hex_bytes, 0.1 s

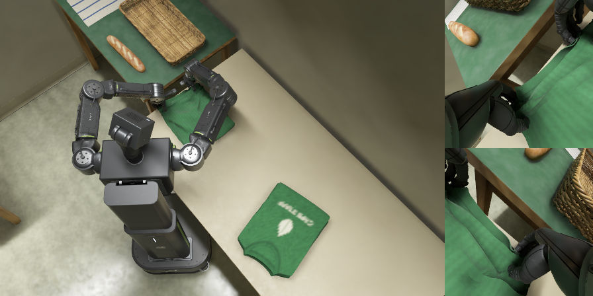R -230 2003 1201, 24 92 -31, -56 40 73, 30, tips 13 23 103, 18 62 105, 3 69 105, -11 70 102, -23 72 92. L -370 2003 1090, 20 92 -34, 47 -39 -79, 28, tips 13 -23 103, 17 -61 105, 3 -67 105, -10 -64 102, -23 -66 92. Base. Camera 2030, -4 92 40, 100 4 0

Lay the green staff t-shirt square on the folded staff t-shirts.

7FB7F480B80E7FB8086D87FA7AE8038008348008008148018008158008008008008038078037E58007FB73A7F984D8018007C67FD8007DF7FD8007D38008007D27FF800800800
